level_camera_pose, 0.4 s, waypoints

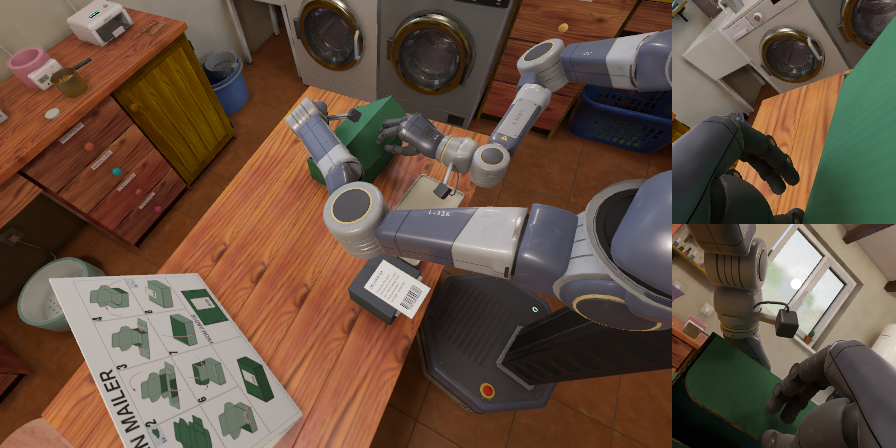R 62 579 543, -61 65 46, -52 -76 39, 11, tips 15 32 125, 24 58 125, 6 59 125, -10 40 65, -22 39 59. L -101 651 665, -1 98 17, 5 17 -98, 18, tips 15 -30 124, 23 -63 125, 7 -64 125, -10 -40 66, -22 -39 60. Base. Camera 1550, -9 87 49, 99 10 0
R515645386439565546448424539011t500500500i500500500m500500500r500500500l500500500 L475663416499598517505517402018t500500500i500500500m500500500r500500500l500500500 B500500500

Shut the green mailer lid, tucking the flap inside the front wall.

R514646387438563546449422538010t500502500 L475663416499598517505517402022t503503501r500500499
